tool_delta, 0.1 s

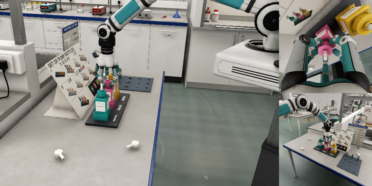R -140 491 1185, 0 100 0, 99 0 -14, 45, tips 0 -31 146, 29 -10 146, 18 25 146, -18 25 146, -29 -10 146. Base. Camera 633, 2 42 91, 100 -4 0

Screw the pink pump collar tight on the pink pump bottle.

R499500499500500457502t500499500i500500500m500501500r500501500l500500500 B500500500
